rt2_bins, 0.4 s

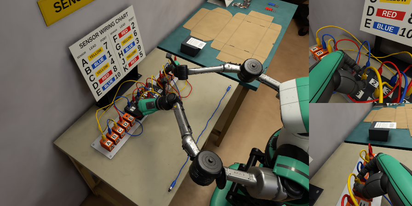R 794 -133 945, 68 5 -74, 5 -100 -2, 1, tips 15 35 124, 16 57 126, 6 45 63, -10 43 55, -22 42 51. L 777 146 935, 58 -29 -76, -57 -81 -12, 2, tips 15 -35 124, 16 -59 126, 6 -45 62, -10 -43 55, -22 -42 51. Base. Camera 346 692 1805, 33 -53 -78, -84 -55 2

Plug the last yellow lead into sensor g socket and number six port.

0 128 128 128 128 128 128 255 128 128 128 128 128 128 128 128 128 128 128 128 128 128 128 129 129 128 117 133 128 255 128 128 128 128 128 128 128 128 128 128 128 128 128 128 128 128 128 128
